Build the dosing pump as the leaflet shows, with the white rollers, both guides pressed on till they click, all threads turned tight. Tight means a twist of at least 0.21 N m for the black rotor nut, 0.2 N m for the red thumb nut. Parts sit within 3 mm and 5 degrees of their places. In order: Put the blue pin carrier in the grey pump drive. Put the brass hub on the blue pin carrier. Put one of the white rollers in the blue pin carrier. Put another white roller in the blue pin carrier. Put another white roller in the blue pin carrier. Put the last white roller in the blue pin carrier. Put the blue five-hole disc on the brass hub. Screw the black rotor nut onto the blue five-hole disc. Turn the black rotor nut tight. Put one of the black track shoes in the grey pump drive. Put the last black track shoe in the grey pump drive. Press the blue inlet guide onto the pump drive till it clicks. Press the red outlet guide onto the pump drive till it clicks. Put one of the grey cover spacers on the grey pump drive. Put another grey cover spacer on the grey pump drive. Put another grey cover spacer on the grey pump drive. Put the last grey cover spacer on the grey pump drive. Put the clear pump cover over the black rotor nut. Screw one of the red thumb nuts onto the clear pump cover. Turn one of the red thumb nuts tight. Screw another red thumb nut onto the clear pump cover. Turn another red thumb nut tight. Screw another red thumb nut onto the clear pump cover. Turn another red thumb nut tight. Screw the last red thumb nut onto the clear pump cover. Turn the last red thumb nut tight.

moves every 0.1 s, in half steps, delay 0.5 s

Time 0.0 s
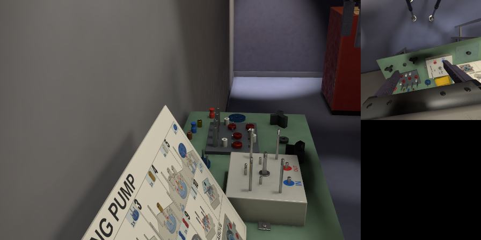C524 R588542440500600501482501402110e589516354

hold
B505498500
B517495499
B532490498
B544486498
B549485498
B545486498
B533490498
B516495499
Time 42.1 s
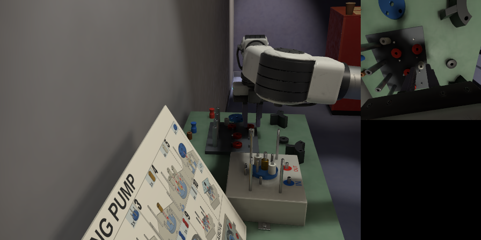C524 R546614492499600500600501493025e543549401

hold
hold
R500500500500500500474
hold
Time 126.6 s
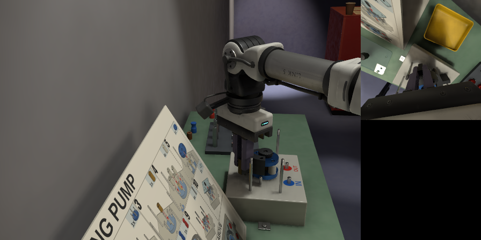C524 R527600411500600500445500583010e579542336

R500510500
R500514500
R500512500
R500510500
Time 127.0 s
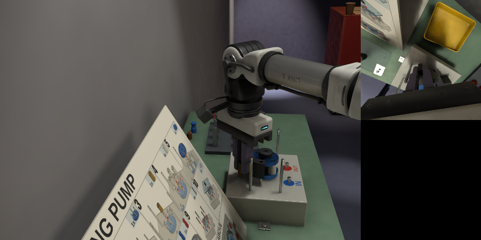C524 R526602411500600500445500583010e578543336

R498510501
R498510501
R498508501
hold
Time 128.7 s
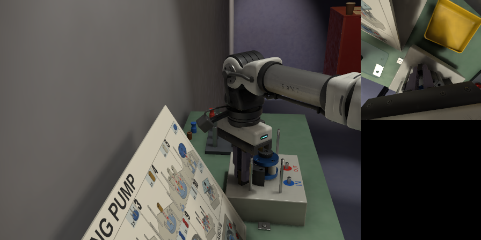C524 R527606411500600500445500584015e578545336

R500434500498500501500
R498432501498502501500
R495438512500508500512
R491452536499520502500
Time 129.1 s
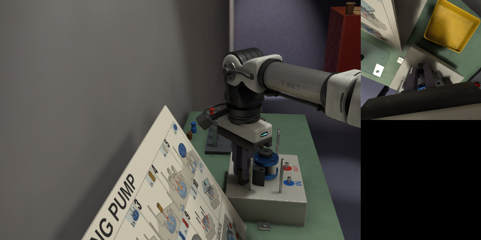C524 R527604411500600500445500584015e578544336

R485470560499530502500
R480486578497536505500
R476498587497538505500
R477502589499538504500e439508564
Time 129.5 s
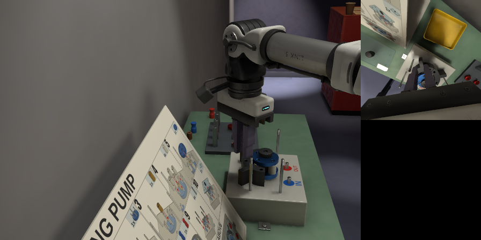C524 R527590411500600500446500584015e580537337

R477504589499538504500
R477512589500538506500
R479518589502540506500
R478522587502540506500
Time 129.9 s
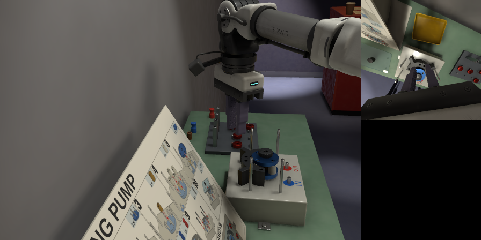C524 R524583423498600499463500593028e572533346

R478524587502538506500
R479526589502538506500
R479524589502538506500
R479524589502538506500
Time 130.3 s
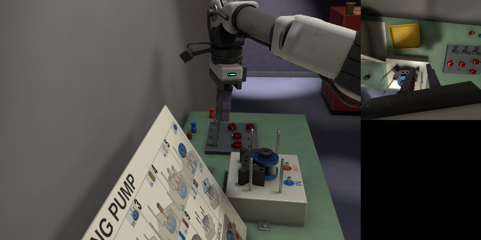C524 R519584442494600499491501600027e560534360

R479524589504538505500
R479526589503538503500
R479524589503540503500
R481524588504540505500
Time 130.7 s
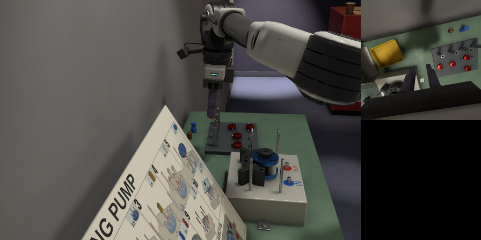C524 R514589461490599502520500598027e551538375

R480528584505538505500
R480538580505538505500
R484550571505536505500
R488558555505534503500
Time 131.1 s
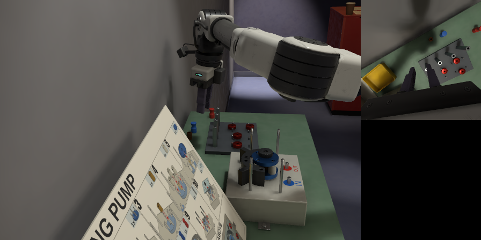C524 R510594480488599506547500588027e545542390

R490554540505530503500
R493542529503522503500
R497528519502514501500
R498514509
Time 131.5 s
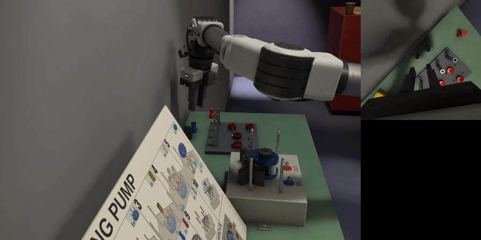C524 R505600498488599512570500571027e543548406

hold
hold
R500512500
R502526499
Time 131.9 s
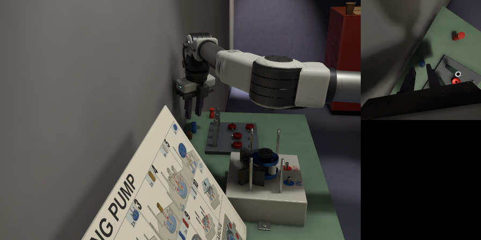C524 R503610507489598517583500555027e542555413

R502534501
R500534500
R500530500
R500522500
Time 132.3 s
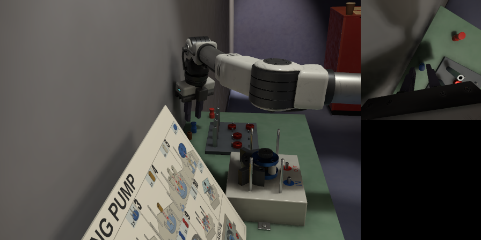C524 R503613509489598518585500552027e542557414

R502512499
hold
R500500500
hold
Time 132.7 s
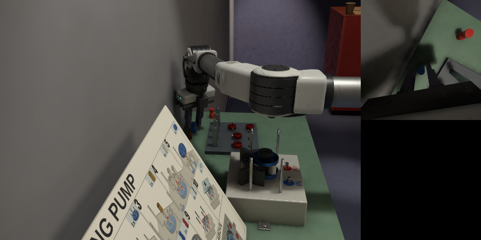C524 R503620509489598518585500552027e542560414

R501498502500500500472
R500498500
hold
hold
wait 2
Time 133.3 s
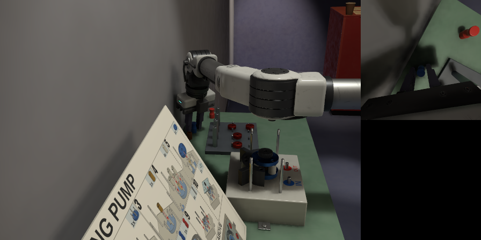C524 R503622509489598518585500552027e542561414

R500498500
R501480498
R503456495
R506434484e500472484
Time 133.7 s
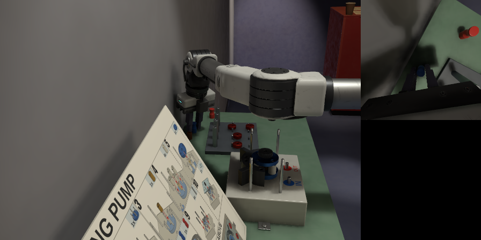C524 R503622509489598518585500552017e542561414

R511422472e500468471
R518416460
R525416448
R531432431
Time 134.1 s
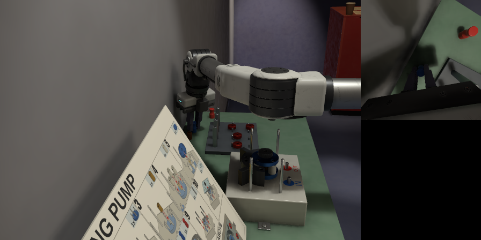C524 R503620509489598518585500552016e542560414

R538450419
R541462414
R544466409
R544468409
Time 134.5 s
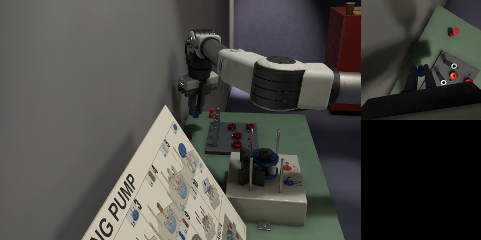C524 R506605504489598518585500552016e542553407

R544468409
R544470409
R543470407500500500500
R543472407
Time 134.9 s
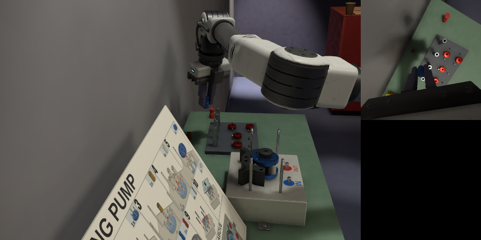C524 R514593488489598518585500552016e545546390

R545476407
R545484407
R547492406e561516419
R546498404e567524419
